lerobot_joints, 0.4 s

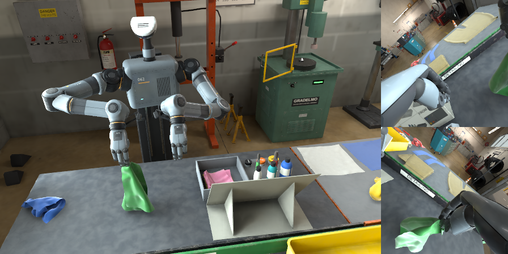R joints 50 80 -53 130 49 -76 77, 559 -221 1097, 1 0 -100, 98 -18 1, 0, tips 17 45 121, 24 56 125, 6 52 123, -14 42 57. L joints 51 26 -46 107 28 -93 55, 594 -11 1096, 1 0 -100, -98 17 -1, 0, tips 16 -41 122, 24 -52 125, 6 -50 124, -13 -42 61. Torso joints 738. Base. Camera 1518 -219 1782, -83 24 -50, 30 95 -4
{"right_j1.pos": 50.4, "right_j2.pos": 79.5, "right_j3.pos": -53.5, "right_j4.pos": 129.9, "right_j5.pos": 48.5, "right_j6.pos": -75.7, "right_j7.pos": 77.4, "right_grip.pos": 0, "right_thumb_x.pos": 17.4, "right_thumb_y.pos": 45.1, "right_thumb_z.pos": 121.4, "right_index_x.pos": 24.3, "right_index_y.pos": 55.9, "right_index_z.pos": 124.8, "right_middle_x.pos": 5.6, "right_middle_y.pos": 52.1, "right_middle_z.pos": 123.3, "right_ring_x.pos": -13.5, "right_ring_y.pos": 42.4, "right_ring_z.pos": 56.6, "left_j1.pos": 51.4, "left_j2.pos": 26.1, "left_j3.pos": -45.7, "left_j4.pos": 106.7, "left_j5.pos": 28.0, "left_j6.pos": -92.9, "left_j7.pos": 54.7, "left_grip.pos": 0, "left_thumb_x.pos": 16.5, "left_thumb_y.pos": -41.5, "left_thumb_z.pos": 122.3, "left_index_x.pos": 24.0, "left_index_y.pos": -52.4, "left_index_z.pos": 124.6, "left_middle_x.pos": 5.6, "left_middle_y.pos": -49.8, "left_middle_z.pos": 124.0, "left_ring_x.pos": -13.3, "left_ring_y.pos": -41.6, "left_ring_z.pos": 61.2, "t1.pos": 737.8, "forward.pos": 0.0, "left.pos": 0.0, "turn_left.pos": 0.0}

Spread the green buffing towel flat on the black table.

{"right_j1.pos": 50.4, "right_j2.pos": 79.5, "right_j3.pos": -53.5, "right_j4.pos": 129.9, "right_j5.pos": 48.5, "right_j6.pos": -75.7, "right_j7.pos": 77.4, "right_grip.pos": 0, "right_thumb_x.pos": 19.5, "right_thumb_y.pos": 63.5, "right_thumb_z.pos": 112.4, "right_index_x.pos": 23.3, "right_index_y.pos": 42.0, "right_index_z.pos": 118.9, "right_middle_x.pos": 5.6, "right_middle_y.pos": 42.6, "right_middle_z.pos": 118.2, "right_ring_x.pos": -13.4, "right_ring_y.pos": 42.3, "right_ring_z.pos": 56.9, "left_j1.pos": 51.4, "left_j2.pos": 26.1, "left_j3.pos": -45.7, "left_j4.pos": 106.7, "left_j5.pos": 28.0, "left_j6.pos": -92.9, "left_j7.pos": 54.7, "left_grip.pos": 0, "left_thumb_x.pos": 16.8, "left_thumb_y.pos": -43.4, "left_thumb_z.pos": 121.7, "left_index_x.pos": 24.0, "left_index_y.pos": -51.0, "left_index_z.pos": 124.3, "left_middle_x.pos": 5.6, "left_middle_y.pos": -49.6, "left_middle_z.pos": 123.9, "left_ring_x.pos": -13.4, "left_ring_y.pos": -41.6, "left_ring_z.pos": 61.3, "t1.pos": 737.8, "forward.pos": 0.0, "left.pos": 0.0, "turn_left.pos": 0.0}
